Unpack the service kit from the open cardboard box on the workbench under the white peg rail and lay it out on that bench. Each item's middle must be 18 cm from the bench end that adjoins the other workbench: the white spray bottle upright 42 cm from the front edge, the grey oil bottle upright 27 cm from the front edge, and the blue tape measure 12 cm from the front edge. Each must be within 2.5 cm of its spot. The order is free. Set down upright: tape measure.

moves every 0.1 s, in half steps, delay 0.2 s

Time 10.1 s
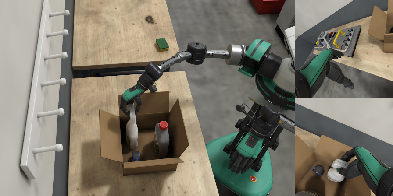C553 R491785443504594466401500488018t515529624i523561626m505562625r490541558l479540553e568766522 L599776385500600499561501579096t515512623i521394624m504394625r487393622l472396602e692764396

R502498502r500501498
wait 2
R500492502
R502484500
R504470499
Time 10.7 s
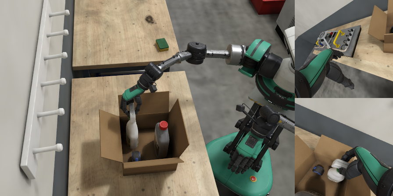C553 R491785443504594466401500488018t515529624i523561626m505562625r490542556l478541551e568766522 L599776385500600499561501579096t515512623i521394624m504394625r487393622l472396602e692764396

R508452498498502500500
R516434500498506502500
R523420501500508502500
R529406500500510500500
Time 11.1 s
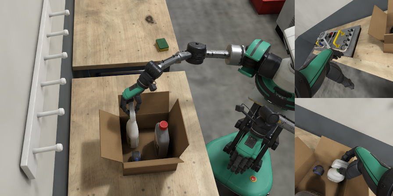C553 R491780443504594466401501489018t514529624i523561626m505562625r490542556l478541551e569764521 L599777384500600499561501579096t515512623i521394624m504394625r487393622l472396602e692764396

R532398497500512500500 L504498501
R538390495500514500500
R544386496500516500500
R547384500500518500500t506529489r499501500l500501500e523436468
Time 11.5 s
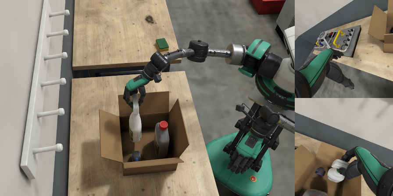C553 R496762442501594466400500496018t514529624i523561626m505562625r490542556l478541551e570756516 L599777385500600499561501579096t515512623i521394624m504394625r487393622l472396602e692764396

R548388505500518502500e527438475
R547394516500518502500
R544404529502516500500
R538408543500514500500
